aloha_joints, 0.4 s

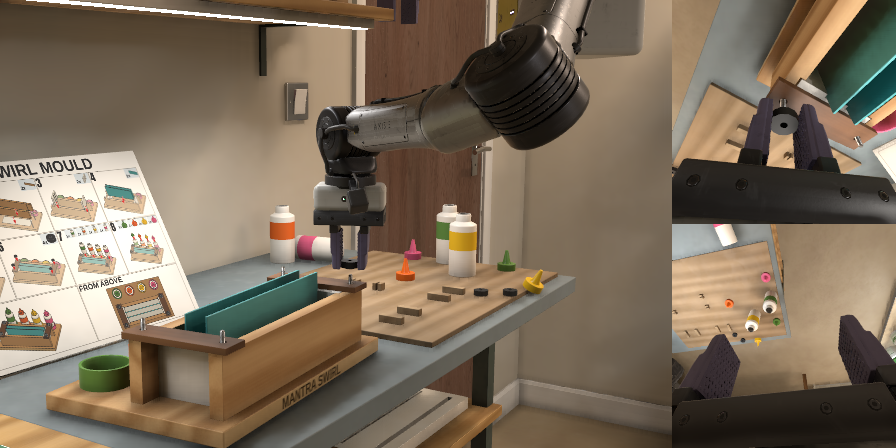R joints 32 131 -38 130 118 -70 40, 250 -500 516, 0 0 -100, -49 -87 0, 94. L joints 24 57 -60 122 48 -82 144, 334 275 141, 0 0 -100, 100 -7 0, 23. Torso joints 739. Base. Camera 307 1485 388, 4 -99 -16, -100 -4 0
[0.417, 1.000, -1.046, 2.129, 0.838, -1.438, 2.513, 0.24, 0.552, 2.289, -0.664, 2.265, 2.060, -1.220, 0.695, 1.00, 0.739, 0.000, 0.000, 0.000]

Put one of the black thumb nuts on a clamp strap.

[0.398, 0.995, -1.048, 2.101, 0.830, -1.397, 2.496, 0.15, 0.553, 2.289, -0.664, 2.264, 2.060, -1.221, 0.694, 1.00, 0.739, 0.000, 0.000, 0.000]
